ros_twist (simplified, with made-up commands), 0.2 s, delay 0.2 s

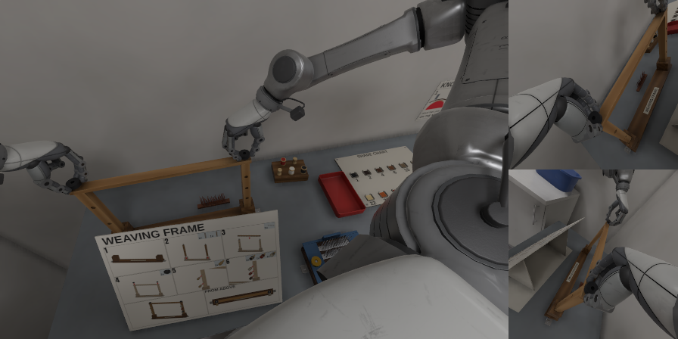R 488 -264 310, 0 0 -100, 41 91 -1, 22, tips 15 30 134, 25 67 136, 6 69 136, -11 47 60. L 634 129 310, 0 0 -100, -63 78 0, 21, tips 16 -32 134, 25 -69 135, 6 -70 135, -11 -47 60. Base. Head -34 49. Camera 120 -46 735, 54 -37 -75, -56 -83 0

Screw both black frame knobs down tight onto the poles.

right_twist: {linear: {x: 0.002, y: 0.002, z: -0.001}, angular: {x: 0.02, y: 0.01, z: -0.03}}
right_gripper: {position: 0.007}
right_thumb: {thumb_x: 0.000, thumb_y: -0.006, thumb_z: 0.005}
right_index: {index_x: 0.000, index_y: 0.005, index_z: 0.000}
right_middle: {middle_x: 0.000, middle_y: 0.000, middle_z: 0.000}
right_ring: {ring_x: 0.000, ring_y: 0.000, ring_z: 0.000}
left_twist: {linear: {x: 0.000, y: 0.002, z: -0.001}, angular: {x: 0.00, y: 0.00, z: 0.00}}
left_gripper: {position: 0.007}
left_thumb: {thumb_x: 0.000, thumb_y: 0.000, thumb_z: 0.000}
left_index: {index_x: 0.000, index_y: 0.000, index_z: 0.000}
left_middle: {middle_x: 0.000, middle_y: 0.000, middle_z: 0.000}
left_ring: {ring_x: 0.000, ring_y: 0.000, ring_z: 0.000}
cmd_vel: {linear: {x: 0.000, y: 0.000}, angular: {z: 0.00}}
head: {pan: 0.00, tilt: 0.00}
